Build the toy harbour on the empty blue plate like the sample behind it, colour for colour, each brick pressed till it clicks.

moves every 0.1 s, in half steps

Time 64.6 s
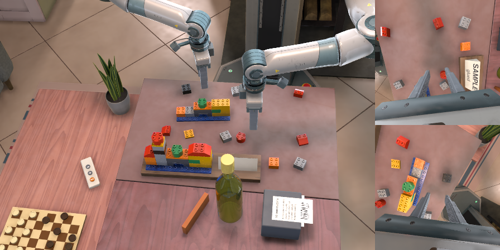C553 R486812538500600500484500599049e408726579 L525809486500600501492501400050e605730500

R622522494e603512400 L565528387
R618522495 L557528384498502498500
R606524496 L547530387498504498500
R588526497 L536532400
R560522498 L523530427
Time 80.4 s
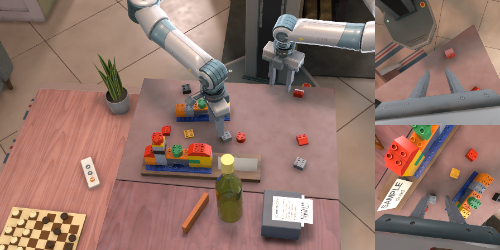C553 R495816487500600500462500593050e440732553 L554814528499600500585500447050e631732504

R537518492 L598524519502466498500
R516512496 L568522514502476498500
L541518510502486498500
R500502502 L519512506
hold
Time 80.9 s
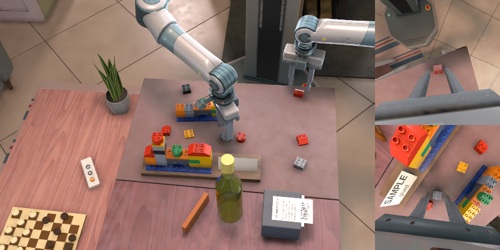C553 R500818486500600500463500593050e445734551 L569818530500600501593500463050e647735510

hold
hold
R498516502
R500530502
R500540502
R500538502e529520489
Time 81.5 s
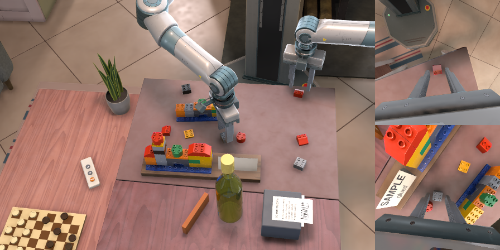C553 R500821486500600500462500593050e445737551 L569818530500600501593500463050e647735510

R498530502
R498520502
hold
hold
hold
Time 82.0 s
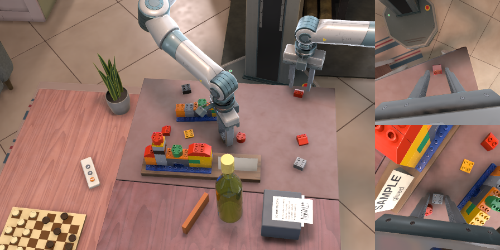C553 R500827485500600500462500593050e446738551 L569818530500600501593500463050e647735510

R498500504500502500460
R498500504500502500460
R498500502500500500465
R498500502
R496496504500500500500
R493488509500502500500
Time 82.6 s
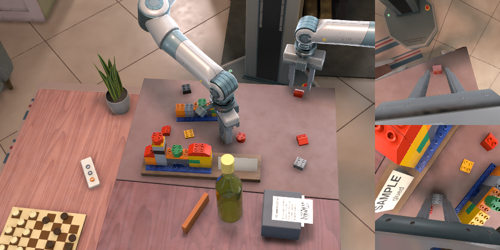C553 R500826486500600500463500593031e446738551 L569818530500600501593500463050e647735510

R482474518500506500500
R469456529500512500500
R452442545500518500500
R439430556500524500500e441450530 Le521500510
R428428565500528500500e431448539
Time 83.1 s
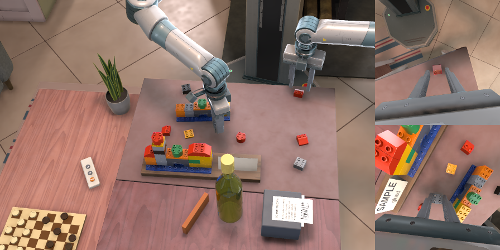C553 R494818491500600499470500596031e435731556 L569818530500600501593500463050e647735510

R423432572502530500500e430450545
R419446574502530500500e427462553
R415466577502532500500e433474553
R421490572502530500500e439490552
R432514563502526500500e456502540
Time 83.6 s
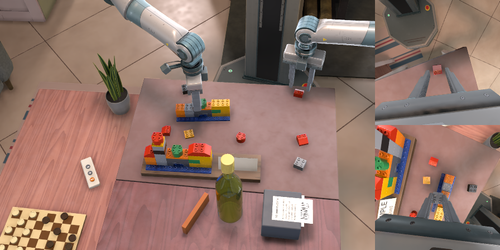C553 R477806506500600499493501600031e416723570 L569818530500600501593500463050e647735510

R450528547502520500500
R469532529
R483524516500506500500
hold
hold
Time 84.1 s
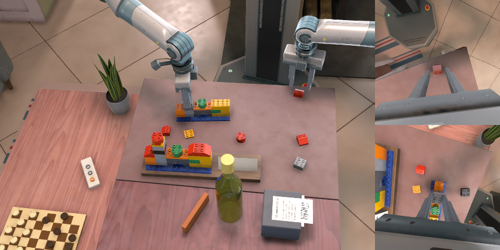C553 R469811514500600500505500600031e410726576 L569818530500600501593500463050e647735510

hold
hold
R500512502 L498518502498498500500
R502520500 L498532502
R504526500 L498540504
R504522502 L498538502
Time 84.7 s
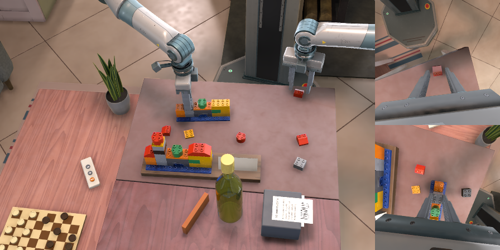C553 R469813514500600500505500600031e410728576 L569822530500600500593500464050e647738510

R500518504 L498530504
R498516504 L498520502
R496520504
R496524504
L498502502
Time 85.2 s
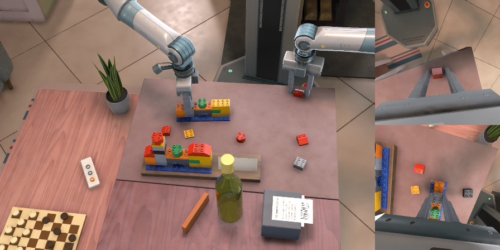C553 R470815514500600500505500600031e410729576 L569826530500600500593500464050e646741510

L498502502500500500460
L498502502500500500460
L498502500500500500465
hold
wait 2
R498506504
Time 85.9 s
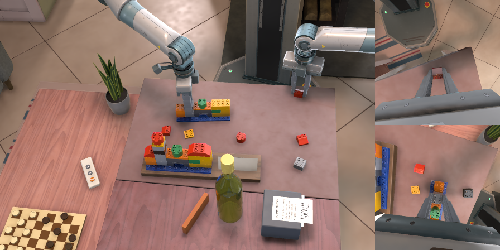C553 R470815514500600500505500600031e411729576 L569826530500600500593500464031e647741510

R498496502
hold
R498498502500500500510
R500500502500500500506
hold
hold
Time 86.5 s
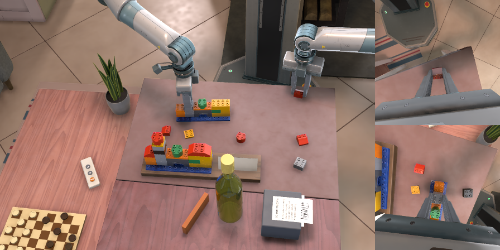C553 R470815514500600500505500600031e411729575 L569826530500600500593500464031e647741511

hold
hold
R498500502500500500513 L496500504
R498488502 L488494501500504500500
R498472504 L476486496500512500500
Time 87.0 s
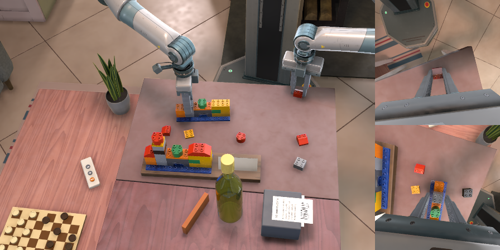C553 R470814514500600500505500600050e411729575 L568826530500600500593500463031e646741510

R497448508 L449474489500528500500
R496434518500498500500e506454497 L422466481500542500500
R494446539500492500500 L395462472500554500500e414466466
R490478563500488500500 L378460470500562500500
R487518592500482500500 L372460468500566500500
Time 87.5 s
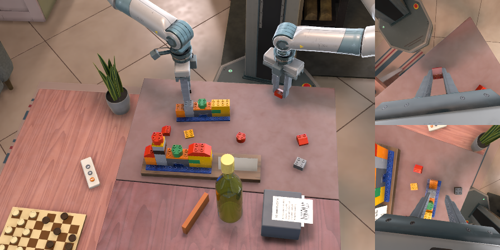C553 R469804521499600500500500600050e407721580 L548818525500600501573500432031e628735503

R484548606500480500500 L370462468498568500500
R484564608502478498500 L370462466498568502500
R487566598502480498500 L370460466498570502500
R491554573502486500500 L372462466500570502500
R495540547500492500500 L374464468498568500500e405480499
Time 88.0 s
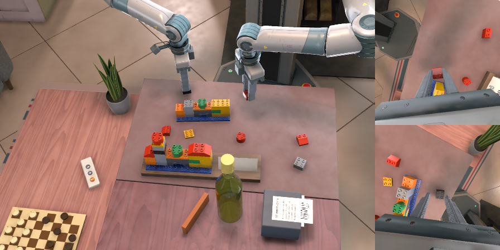C553 R466816541500600500486500599050e398728591 L520809517500600501529501404031e602729500

R498522522 L382472469498562502500e412482505
R499512510 L397482474498554502500
L426498481498540502500
L455502488498524500500
L480506496498512500500
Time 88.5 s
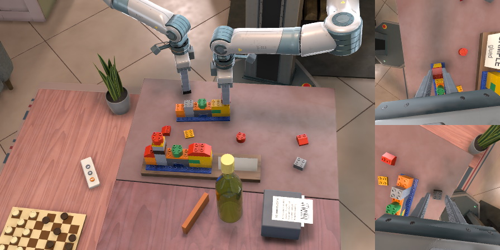C553 R466818543500600500485500599050e398730593 L503807513500600500497500400031e583727501

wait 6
L500502502
hold
hold
hold
R498516502 L498508502
R498532502e516510476 L500514502e514508497
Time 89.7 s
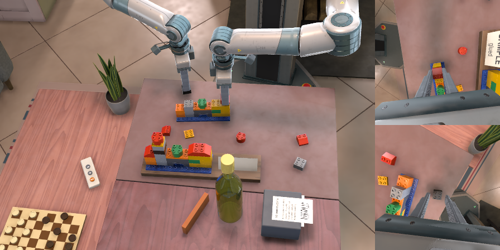C553 R466819543500600500485500599050e398731593 L502807512500600500495500400031e583727502

R500542502 L500518502e518514496
R500540500 L498516502e516514496
R500532502 L498518502e516514496
R498520502 L500518502
R498510500 L500524502
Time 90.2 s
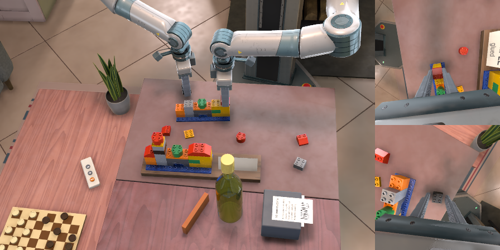C553 R466826543500600500485500599050e398734591 L502809512500600500495500400031e583729502

R498506500 L500528502
R498504500 L502530502
hold
R498502500500500500460
R498502500502500500460
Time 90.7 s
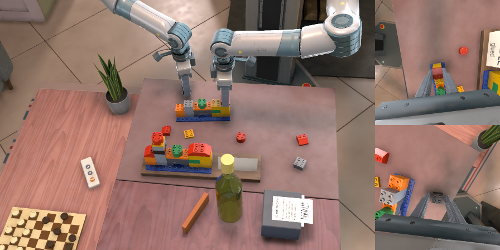C553 R466826543500600500485500599035e399734591 L502809512499600500495500400031e583729502

R498502500502500500465
hold
hold
hold
hold
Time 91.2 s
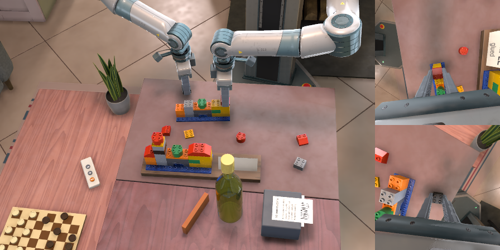C553 R466826543500600500485500599030e399734591 L502809512499600500495500400031e583729501

hold
hold
hold
L500516504
R498502498 L500502504
L498498502
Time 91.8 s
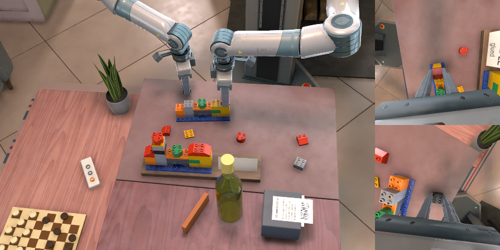C553 R466826543500600501485499599030e399734591 L502809512499600500495500400031e583729502

L496496502
hold
R498502504
L498506502
L498512502
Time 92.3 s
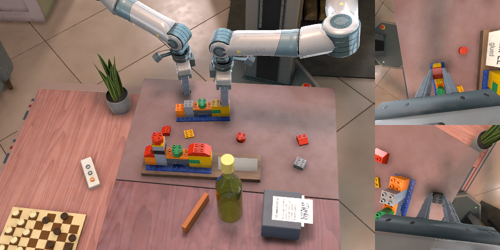C553 R466826543500600501485499599030e399734591 L502809512500600500495500400031e582729502

L500516502
L500516502
L500520502
L502524502
hold
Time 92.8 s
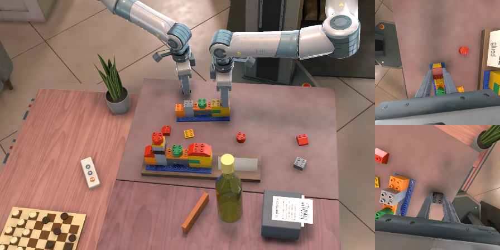C553 R466826543500600501485499599030e399734591 L502810512500600500495500400031e582730502

hold
L500508502
L500496502
hold
L498500502500502500510
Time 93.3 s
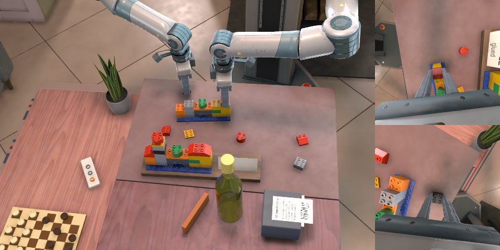C553 R466826543500600501485499599030e399734591 L502810512500600500495500400032e583730502

L496502504500502500506
L498502504500500500500
hold
L500500502500500500514
R500494498 L498490502
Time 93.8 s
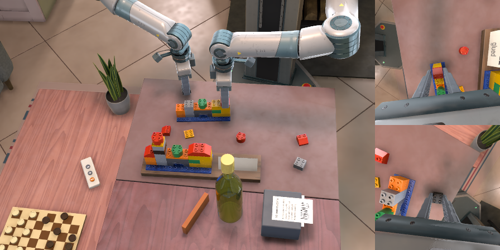C553 R466826543500600501485499599030e399734591 L502810512500600500495500400038e583730502

R499484490498502500500 L500478502500500500500
R502464476498504500500 L504458498500494500500
R504448459500508500500 L513444493500486500500e534462497
R506434441500512500500 L532448483500470500500
R509428429500516500500 L556466472500454500500
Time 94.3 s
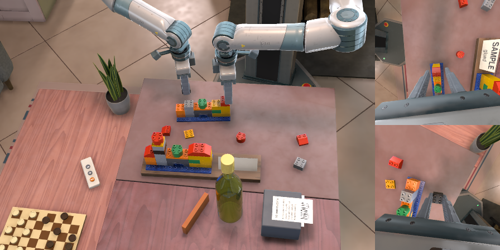C553 R467816534500600500491500600030e400730588 L505801510500600500506500400051e586724501

R510430417500518500500e543458444 L579492460500436500500
R510442413500518500500e552462437 L594514453500422500500
R510462419498516500500 L603528448500414500500
R507484431498514500500 L605536448500412500500
R503496451498510500500 L605534446502412498500
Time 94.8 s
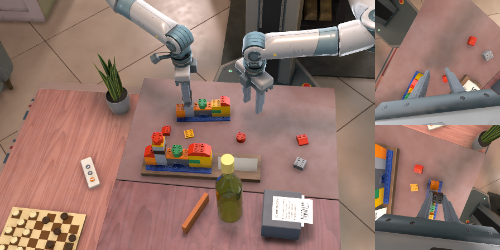C553 R469807518500600501502499600030e408724578 L524803500499600500557500418051e606724500

R501504472 L605534446502410498500
R501508490 L605534446500410498500
R500506498498502500500 L605534446500410498500e609516522
L605534448500412500500
R498502502 L603534448500414500500
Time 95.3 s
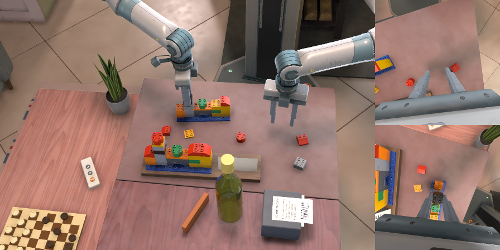C553 R469807514500600500505500600030e410724576 L550812486499600501598501479051e628728503

L594536453498422498500
L577534460498434498500
L552528473500454498500
L531522485500472500500
L514514495
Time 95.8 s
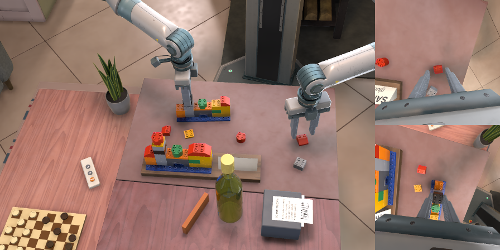C553 R469807514500600500505500600030e410724576 L564818478500600501598500519051e640732507

L504506500
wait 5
R498500504
hold
hold
hold
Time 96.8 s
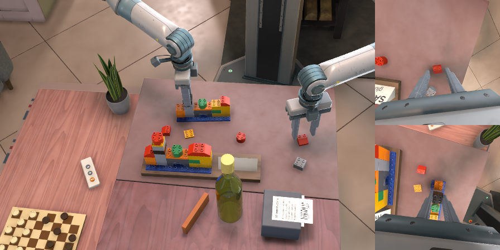C553 R469807514500600500505500600030e410724576 L564818478500600500598500520051e640732507

R500508502 L498514502
R502514502 L498530502
R502518502 L498540502
R500518502500498500500 L498538502e502518502
R498516502 L498528502
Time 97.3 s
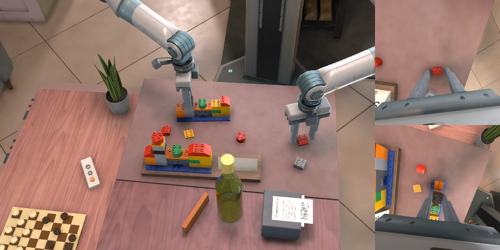C553 R470809514500600500505500600030e410726576 L564824478500600500598500520051e640735507

R498516504 L498518504
R498518504 L498512504
R496522504 L498506502
R496518504
hold
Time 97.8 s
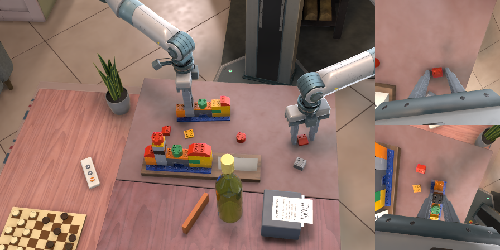C553 R470810514500600500504500600030e410726576 L564826478500600500598500520051e639736507

L498500500500498500460
L498500500500498500460
L498500502500500500460
L498500502500500500490
L498500502500500500490
L498502502500500498490
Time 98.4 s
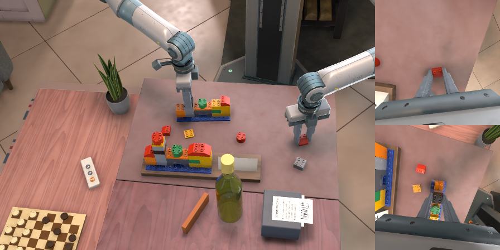C553 R470810514500600500504500600030e410726576 L564826478500600500598500520031e639736507

hold
hold
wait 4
R498506504
R500496502
hold
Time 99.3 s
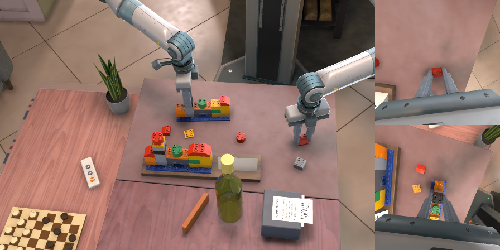C553 R470810514500600500504500600030e410726576 L564826478500600500598500520031e639736507

R500498500500500500510
R500500502500500500506
L498502502
hold
R498500502500500500514 L496500502
